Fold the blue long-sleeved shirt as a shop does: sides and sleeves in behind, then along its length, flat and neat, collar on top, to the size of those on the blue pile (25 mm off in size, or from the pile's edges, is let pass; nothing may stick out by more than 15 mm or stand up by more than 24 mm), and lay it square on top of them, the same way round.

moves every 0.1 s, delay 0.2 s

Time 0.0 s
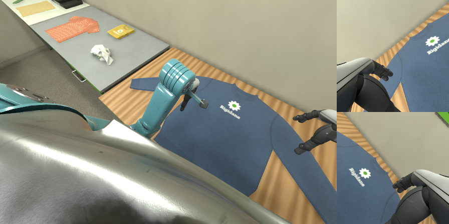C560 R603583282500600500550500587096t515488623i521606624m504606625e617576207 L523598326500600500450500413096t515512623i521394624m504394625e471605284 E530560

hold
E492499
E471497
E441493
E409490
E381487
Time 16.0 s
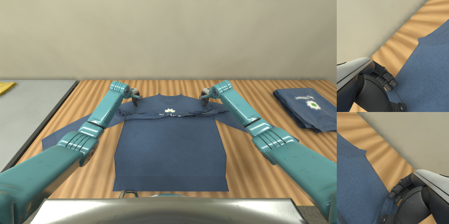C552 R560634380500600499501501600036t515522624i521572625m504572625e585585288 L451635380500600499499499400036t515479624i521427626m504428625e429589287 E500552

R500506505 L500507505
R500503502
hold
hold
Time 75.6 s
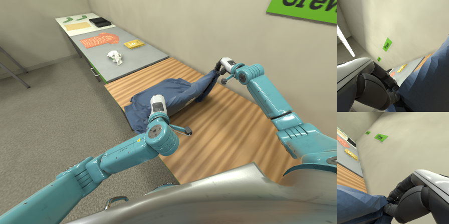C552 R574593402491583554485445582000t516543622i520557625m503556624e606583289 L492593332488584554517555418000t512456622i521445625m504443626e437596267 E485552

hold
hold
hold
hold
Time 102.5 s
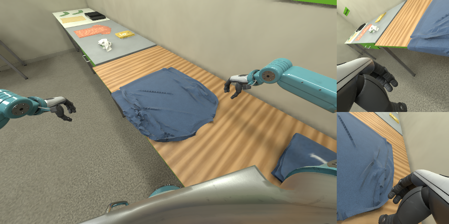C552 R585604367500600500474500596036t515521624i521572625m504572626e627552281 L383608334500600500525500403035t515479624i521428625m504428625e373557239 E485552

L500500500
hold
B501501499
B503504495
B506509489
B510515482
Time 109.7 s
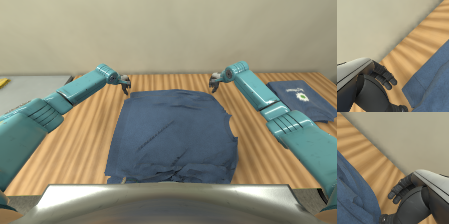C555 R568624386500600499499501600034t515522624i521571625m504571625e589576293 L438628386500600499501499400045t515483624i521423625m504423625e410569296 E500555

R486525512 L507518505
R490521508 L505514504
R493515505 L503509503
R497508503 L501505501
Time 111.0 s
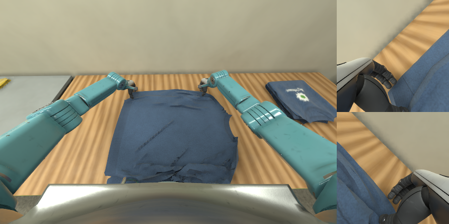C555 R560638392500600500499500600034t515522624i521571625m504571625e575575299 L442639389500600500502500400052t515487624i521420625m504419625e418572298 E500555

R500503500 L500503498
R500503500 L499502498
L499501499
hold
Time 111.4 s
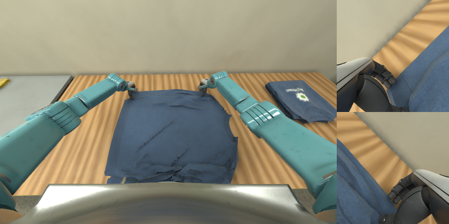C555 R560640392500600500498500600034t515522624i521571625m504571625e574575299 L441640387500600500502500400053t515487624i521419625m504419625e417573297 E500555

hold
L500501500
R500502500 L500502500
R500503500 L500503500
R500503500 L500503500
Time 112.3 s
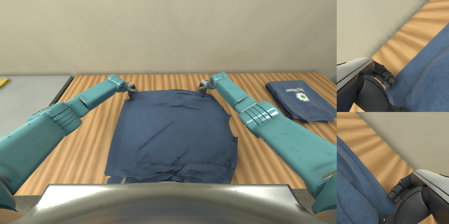C555 R560641392500600500498500600034t515522624i521571625m504571625e573575299 L441641387500600500502500400053t515487624i521419625m504419625e418573297 E500555

R499503501
R500503500
R501504500
hold
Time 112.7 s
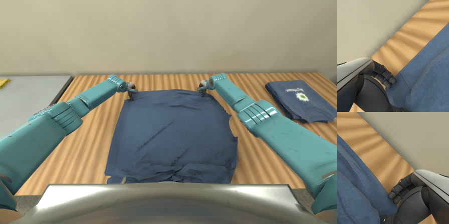C555 R560642393500600500498500600034t514522624i521571625m504571625e572575300 L441642388500600500502500400054t514488624i521419625m504419625e418573298 E500555

Rt501501500
Lt502500501
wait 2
R500504499t501503500i500499500m500498500 L500504499t501496500i500503500m500501500
Rt501511498i500494499m500496499 L500504498t501486498i500509499m500505499
R501504498t502522494i500487497m500493497 L500504497t502474495i499516498m500509499
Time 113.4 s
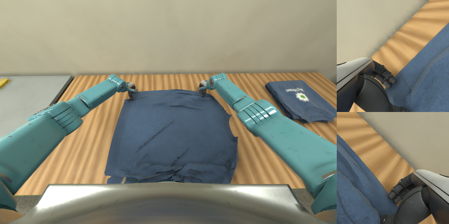C555 R560642393500600500498500600034t515522624i521571625m504571625e572574300 L441641388500600500502500400053t515487625i521419625m504419625e418573298 E500555

R501504498t503530489i499481494m500489496 L500503497t503467491i499520496m500512498
Rt503524491i499485495m500490497 L500503498t503473492i500518496m500512498
R500501498t502512496 L499502497t501487496m500510498
R500502498t502512495i500490497m500496499 L500501497t500498501i500505500m500506500
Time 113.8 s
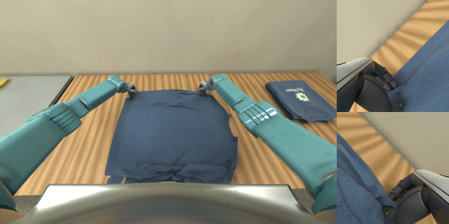C555 R560643392500600500498500600004t516542619i521558622m504563623e573575299 L441642386500600500502500400017t516464621i520435623m504428624e417574297 E500555

R500503498t501511496i500490497m500496500 L500502497t499502502i500503500
R500503498t501512496i500488497m501495500 L500503497t499503502i500503500m500502501
R500504498t501510496i500489497 L499504497t499505503i500501501
R500505497t501512495i500487496m500494498 L499504497t499502502i500503500m500502501
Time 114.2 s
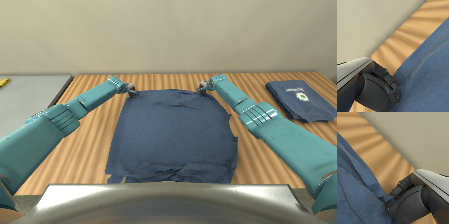C555 R560643391500600500498500600000t516544619i520559623m504559623e574576299 L442642385500600500502500400002t517456619i521441623m504437623e416574296 E500555

R500505497t501511496i500488496m500495498 L500505496
R500505497499500500500t501516494i499485495m500493498 L500505496t500495498i499508497m500505499
R500505496t501516493 L500505496t500490496i499512496m500507498
Rt502519491i499482493m500492497 L499505496t501484493i499516494m501508497
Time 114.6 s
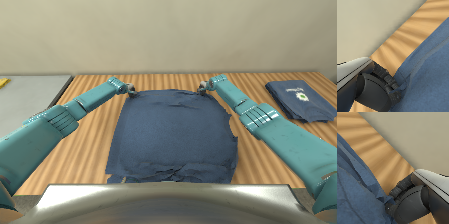C555 R560643391500600501498499600000t517544620i521558624m504557623e574577298 L441642385500600501502501400002t517457620i521441624m504439624e415575295 E500555

R501505496t502520490m500491496 L499504495t502482492i499517493m501508497
Rt502521490i499481492 L499504495t502481491i499518493m500508497
R501505496 L499505496m500508497
L499505497t502481491i501520492m500508497
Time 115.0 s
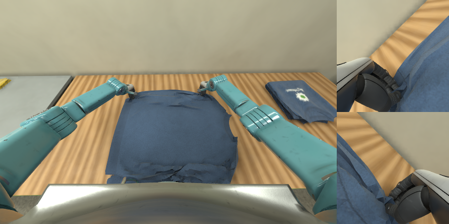C555 R560642391500600501498499600000t517544621i521558625m504556624e576578297 L442642383500600501502501400000t517456621i520441624m505442624e413575294 E500555

Rt503522489i501480492 Lt502480491m501508497
R502505498 L500504498t502479490i500520491m501509496
Rm501491496
hold
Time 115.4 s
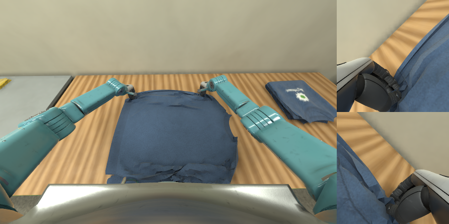C555 R560642390499600501498499600000t515544621i518559625m503556624e576578297 L441642383500600501502501400000t518456621i523441625m504443624e413575294 E500555

Li494520492
hold
Li497521491
L499505499499500501500t503478489m500509496
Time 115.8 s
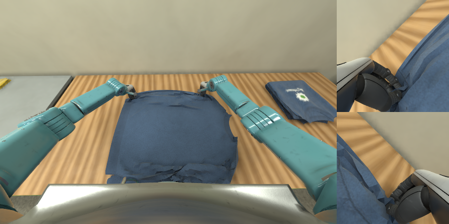C555 R560642390499600501498499600000t515544621i518558625m504556624e576578297 L442642382500600501502501400000t518456621i523441625m505443624e412575294 E500555

L499505499i499521490
Li492515493
Li491513494
Li493515493m500509496
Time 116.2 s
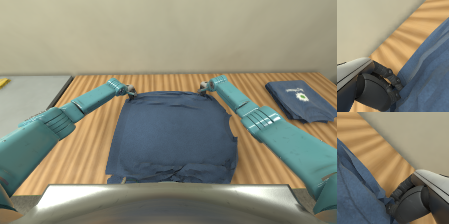C555 R560642390499600501498499600000t515544621i518558625m504556624e576578297 L442642382500600501502501400000t517455621i529448623m505444624e413575294 E500555

Ri502480491 Li497518492m500510496
hold
Lt506479490
Lt505478489
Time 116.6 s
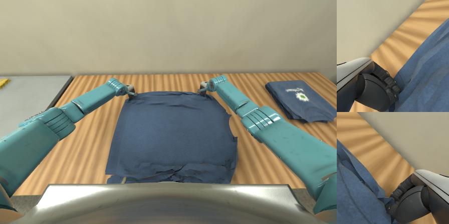C555 R560642390499600501498499600000t515544621i518558625m504556624e576578297 L442642382500600501502501400000t513454621i522446624m505443624e413575294 E500555

hold
R502504498 L499503499m500511495
R502500498500500500500 L499499499500500500500
R502494498502500500500 L499494498502500500500
R502486498503501499500 L499486497504500500500
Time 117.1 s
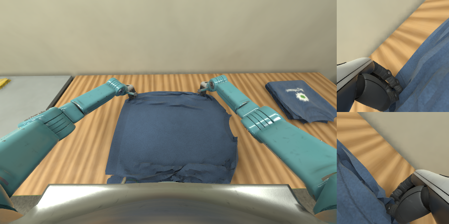C555 R560642389499600501498499600000t515544621i518558625m504556624e577579296 L441642382500600501502501400000t514454621i525448624m504444625e412575293 E500555

R500480496504501499500 L500481496505501501500t505478489
R500479495505501500500 L500482496506500501500
R501481495506500500500 L501484495506500500500m501511495
R501481494507500500500 L500486493507500500500
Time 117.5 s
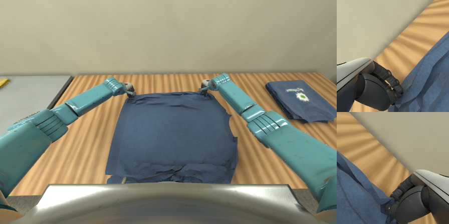C555 R560636388500600506498494600000t515544621i518558625m504556624e582581293 L441636381499600506501506400000t513454621i525448624m503444625e408575291 E500555

R500482491507500500500 L499487492507500500500t505478488
R500483489507500501500 L500488492507500500500
R500484488507500501500 L501488491507500500500
R500485486507500500500 L500490490507500500500
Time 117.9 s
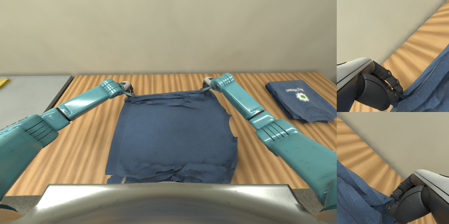C555 R560628386500599516499484599000t515544621i518558625m504556624e589584288 L441630378499599517502517401000t513454621i525449624m503444625e402575287 E500555

R500485485507500500500 L500491489507500500500
R500486483507500500500 L500492488507500500500
R500487483507500500500 L500493488506500500500
R501491486505500500500 L500496489505500500500
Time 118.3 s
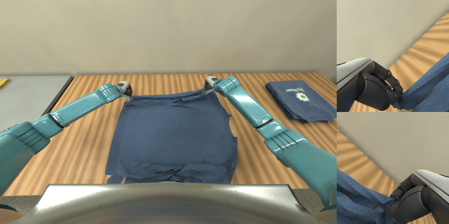C555 R560621380500596527499473596000t515544621i518558625m504556624e595587281 L442625374499596527501527404000t513454621i525449624m503444625e397577282 E500555

R501494491503500500500 L500498493503500500500
R500497496502500500500 L500499497
hold
hold
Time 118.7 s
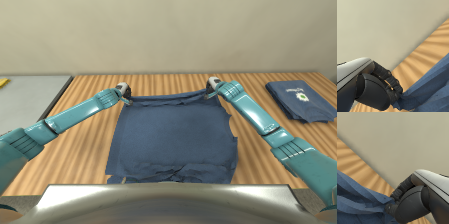C555 R560617375500594534499466594000t515544621i518558625m504556624e599589274 L442623371499594533501533406000t513454621i525449624m503444625e394578277 E500555

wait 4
L500500500501500500500
hold
hold
L500500500
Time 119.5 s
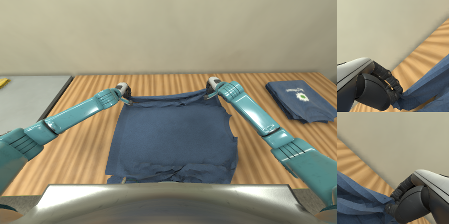C555 R560617375500594534499466594000t515544621i518558625m504556624e599589274 L441624371499594533501533406000t513454621i525449624m503444625e394578277 E500555

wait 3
R500500499 L500500499
R500500496 L500499496e496497499
R501501491502500500500 L500498491501500500500e494497496
R501501485503500500500 L500497485502500500500
R500501480504500500500e511503482 L501497479502500500500
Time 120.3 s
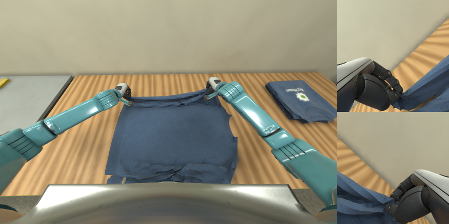C555 R560617373500594535499465594000t515544621i518558625m504556624e600590272 L442623369499594534501534406000t513454621i525449624m503444625e392577276 E500555

R499501478504500500500e511504480 L501497476503500500500
R500502478505499500500 L501498476504500500500
R500503478505499501500 L500499476503500500500
R501503478505500501500 L500499476503500500500
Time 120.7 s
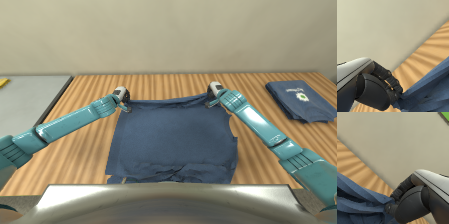C555 R560618365500591541498459591000t515544621i518558625m504556624e604592264 L442622360499592538501538408000t513454621i525449624m503444625e388578269 E500555

R500503479504500500500 L501500476503500500500
R500504480503500500500 L501501477503500500500
R501506481502500500500 L501503478
R501508482502500500500 L501505478
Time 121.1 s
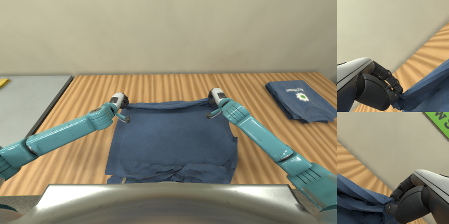C555 R560619357499589546498454589000t515544621i518558625m504556624e606594257 L442622351499591542501542409000t513454621i525449624m503444625e386578264 E500555

R500510482 L501507478
R500512482 L501510478e495498490
R501515483501500500500 L501513479e496499490
R500517484 L501514480
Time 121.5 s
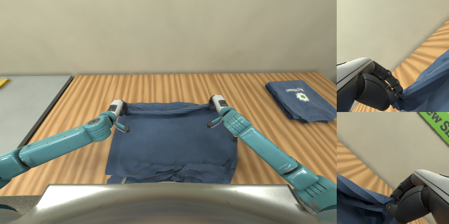C555 R561622349499588548498452588000t515544621i518558625m504556624e607595248 L443624341499590543501543410000t513454621i525449624m503444625e383579258 E500555

R500518485 L501516480
R500517486501501500500e498504485 L501515482
R500513489e498503488 L501513486
R500510493 L501509491
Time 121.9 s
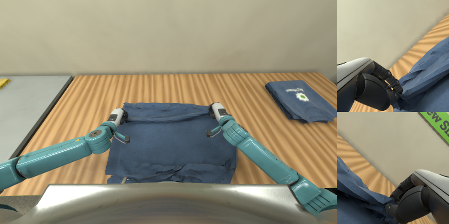C555 R561629343499587549498451587000t515544621i518558625m504556624e607597240 L443630333499590543501543410000t513454621i525449624m503444625e382580254 E500555

R501505497 L500505495
hold
R500500500
hold
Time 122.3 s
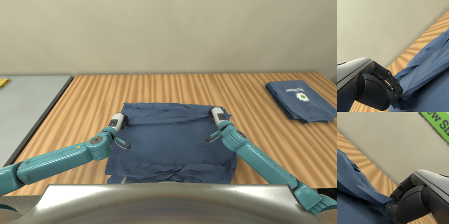C555 R561633340499587549499451587000t515544621i518558625m504556624e606598237 L443633329499590543501543410000t513454621i525449624m503444625e382581251 E500555

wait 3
R500501498499500500500 L500500496498501500500
R500502495498499500500 L501500491496502500500
R500503491497499499500 L502500486494503500500
R500504489496500499500 L502501482493503500500
R500504490496500500500 L502502481492504500500
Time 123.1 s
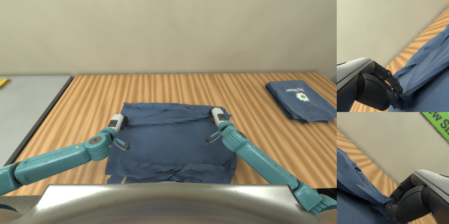C555 R561633339499588548498452588000t515544621i518558625m504556624e607597236 L444633327500592539500539408000t513454621i525449624m503444625e381579250 E500555

R500505491495500500500 L501503482492504500500
R500505493495500500500 L502503484492504500500
R500504494495500500500 L502504485492504501500
R500503495495500500500 L503505486492504501500
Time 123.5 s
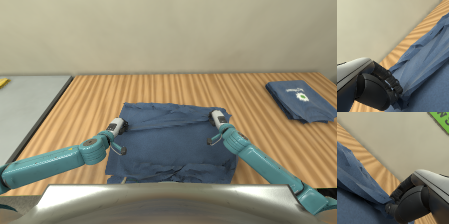C555 R561635334499591542498458591000t515544621i518558625m504556624e608596235 L444634319502596529495529404000t513454621i525449624m503444625e378575249 E500555

R500503495495500500500 L502506486492504501500
R500504496496500500500 L502507487492504501500
R501504497496500499500 L502507488492504501500
R501503499496500500500 L502506491493503500500
